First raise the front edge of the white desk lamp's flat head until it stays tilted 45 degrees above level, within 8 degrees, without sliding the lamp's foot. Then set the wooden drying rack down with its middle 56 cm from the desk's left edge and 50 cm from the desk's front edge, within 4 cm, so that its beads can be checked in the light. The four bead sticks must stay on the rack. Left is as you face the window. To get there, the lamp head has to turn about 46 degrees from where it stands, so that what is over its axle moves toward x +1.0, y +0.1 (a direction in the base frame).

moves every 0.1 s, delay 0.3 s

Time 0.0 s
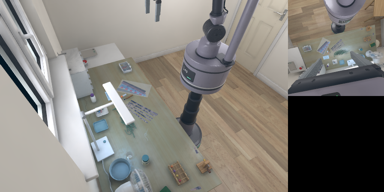C548 R512608503500600500543500410110e592544505

hold
R500502500
R500506500e500506500
R500512500e500513500
R500517500e500518500
R500522500e500520500
R500526500e500521500
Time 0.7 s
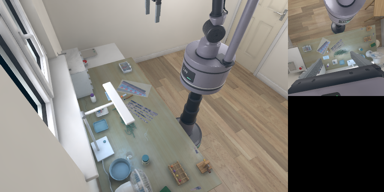C548 R512610503500600500543500410110e592545505

R500524500e500521500
R500521500e500520500
R500520500e500520500
R500520500e500520500
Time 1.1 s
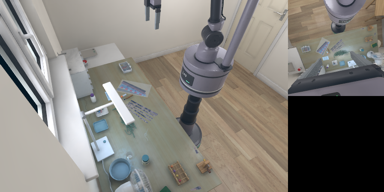C548 R512621503500600500543500410110e592556505

R500518500e500520500
R500519500e500520500
R500520500e500520500
R500520500e500520500
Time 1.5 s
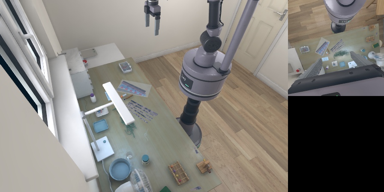C548 R512629503500600500543500410110e592563505

R500520500e500520500
R500520500e500520500
R500519500e500520500
R500519500e500520500
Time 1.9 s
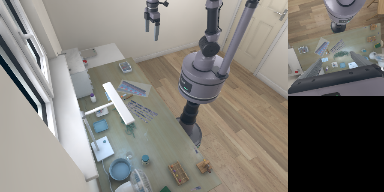C548 R512638503500600500543500410110e592571505

R500518500e500520500
R500514500e500520500
R500509500e500514500
hold
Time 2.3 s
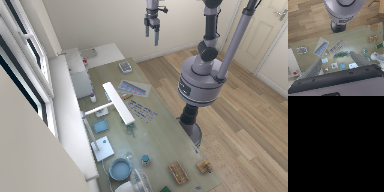C548 R512647503500600500543500410110e592580505

hold
hold
hold
R498505496501499502500
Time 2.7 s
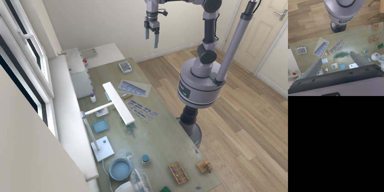C548 R512650503500600500543500410110e592586505

R496509491503497505496
R494515484506495508500
R493520479507493511492
R491521477507492513500
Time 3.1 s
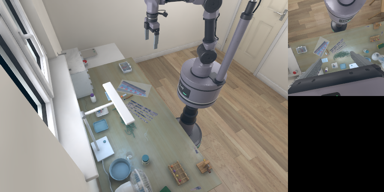C548 R511652501496600502545504411110e593586505

R490521477508492514497
R490521476508491514500
R490521476508491514497
R490521476508492514500
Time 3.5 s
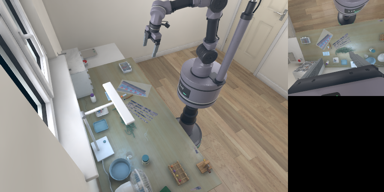C548 R508660493481597512551520416099e597585503

R491521475507491514497
R490520475507491514500
R490519475508491514496
R489518473508491514500
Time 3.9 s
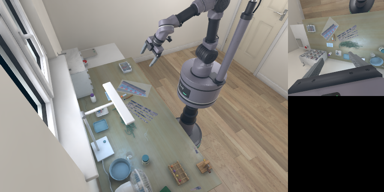C548 R503670481457588521555544429093e600585501

R488518473507491513496
R488517473507491513500
R488516472508491514497
R488515472508491514500
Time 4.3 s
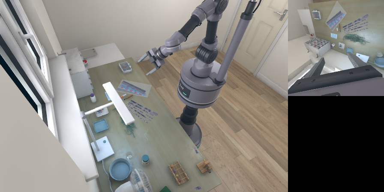C548 R499677471440576525553561441085e596586497

R487514471508491514496
R486513471508491514500
R486512471508490514496
R486511471508490514500
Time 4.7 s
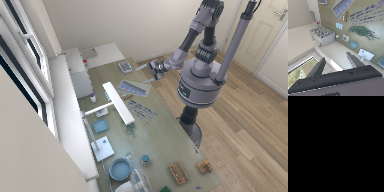C548 R493684459423559524545577456078e588589486

R486511471508491514496
R486510470508491514500
R487510469508491514496
R487510470508491515500
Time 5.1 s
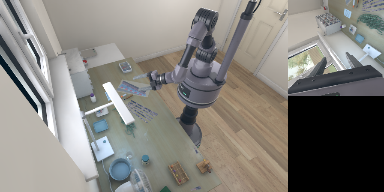C548 R487690445409537519532591474070e578600467

R487510470509490515496
R487509471509491514500
R488509473508492513500
R491507478506493510500
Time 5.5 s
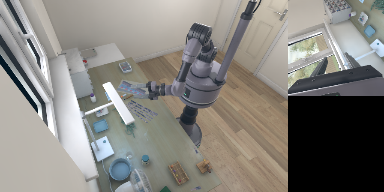C548 R482694433402518511517598487062e572610457

R494505485504495507500
R497502493502497504500
R499501498500498502497
R500500500500499501497
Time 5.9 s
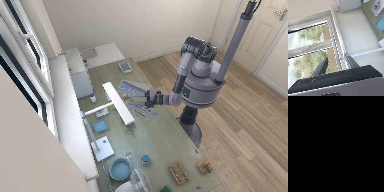C548 R477698422400500502500600499062e565625447

R500500501500500500500
R500500501500500500497
hold
hold
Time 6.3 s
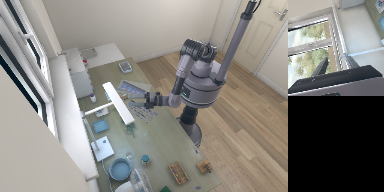C548 R477698421400499500499600499061e564626447

hold
R494500500500500500496
R487500500500500500485
R480500500
R476500500500500500489
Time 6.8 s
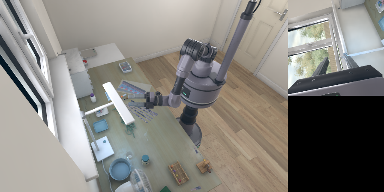C548 R476698421400499500499600499055e564626447

R474499500
R474499500500500500495
R479500501
R486500501
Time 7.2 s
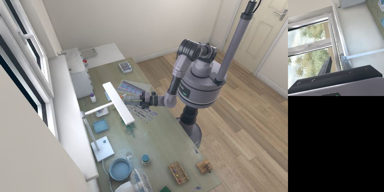C548 R467698421400498501498600499033e559629449

R493499500
hold
hold
R500500500500500500482
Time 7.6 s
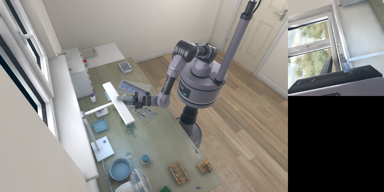C548 R459698422400498501498600500028e556631451

hold
hold
hold
hold
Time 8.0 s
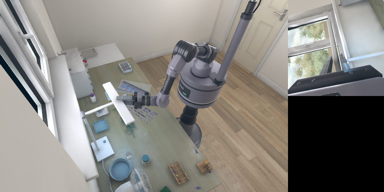C548 R459698421400498501498600500026e556631451

R500496500501500498493
R501492500502499496500
R501488500503499494500
R499485499504500493500
R499482499504500492500
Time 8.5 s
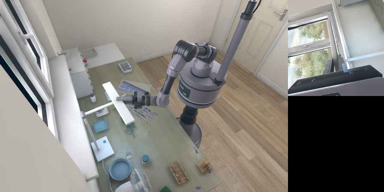C548 R459697421400501501501600501016e557628452

R499482499504500492500
R498482499505500492500
R497482498505500492500
R496482498504500492500
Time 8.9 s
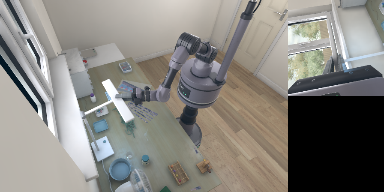C548 R458691421401511501511599506016e560620455

R496483498504500492500
R495483497504500492500
R495483497505500492500
R495483497504500492500
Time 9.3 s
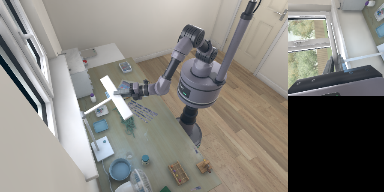C548 R457683421403523502523596513016e564613460

R494484497504500492500
R493484496504500492500
R492484496504500492500
R492484496504500492500
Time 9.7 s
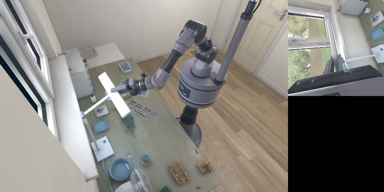C548 R455676419406535504535591520016e566609463

R491485496504500492500
R491485495504500492500
R491486495504500493500
R490486495504501493500
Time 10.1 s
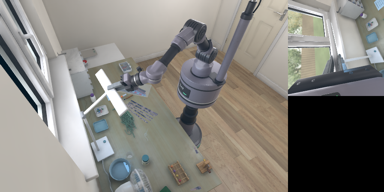C548 R451668417413548508548583528016e565609464

R490487495504501493500
R492490496503500495500
R495492497502500497500
hold
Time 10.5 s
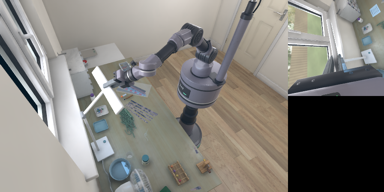C548 R448663415419557511557575533016e561614462

R499497500500500500500
hold
hold
R501498500500500500500
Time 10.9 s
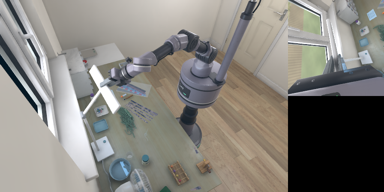C548 R445660414423562513562570536016e557620459

hold
hold
hold
R500500501500500500529
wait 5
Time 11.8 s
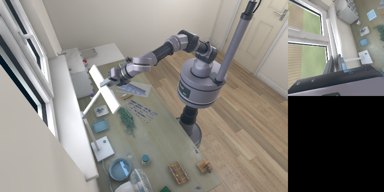C548 R445660414423562513562570536016e557620459

R501500499500500500504
R506496499
R513490498500500501508
R525482495500500500500
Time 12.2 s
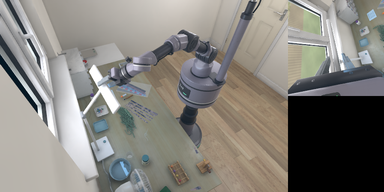C548 R445660414423562513562570536045e557620459

R536477492500500499507
R542491490499500496500
R543511488498499493504
R539529486498499491500
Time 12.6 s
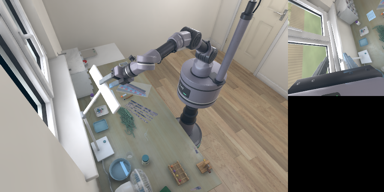C548 R451655413422562513561570536057e561615460

R534541486498499489504
R531547486497498489500
R531547486497497489504
R532546487497497488500
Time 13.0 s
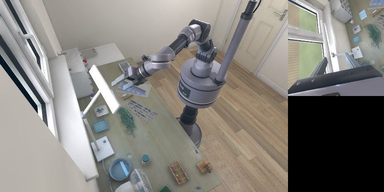C548 R471660407428569510567565535072e571607461

R532546487497498488504
R532547486497498489500
R532547486496498489504
R532546486496497488500
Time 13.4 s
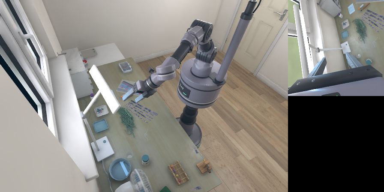C548 R483678402438578505574557535076e573607460

R532545486496497488504
R531546486497497488500
R532546486497497488504
R532546486496498489500
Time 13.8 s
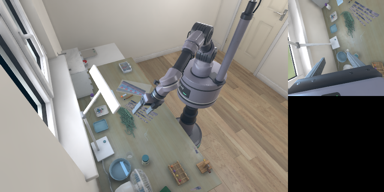C548 R499701395453588499582545535088e573610455

R532545486496498489503
R532545487496497488500
R532545486496497488504
R532545486496497489500
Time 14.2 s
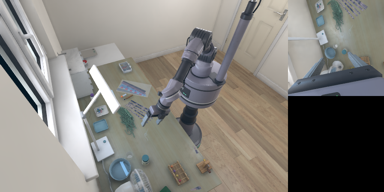C548 R511718390466594494587534536092e573614451

R532544486496497489504
R532544486496498489500
R532545486496498489504
R532545486496497489500
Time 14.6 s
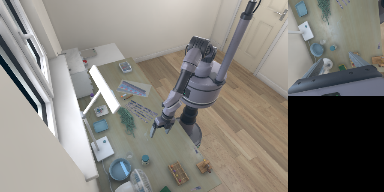C548 R527741383483598489590520539103e570625443

R531544487496497490503
R528545487496498491500
R524547488496499492500
R516550490497499495500
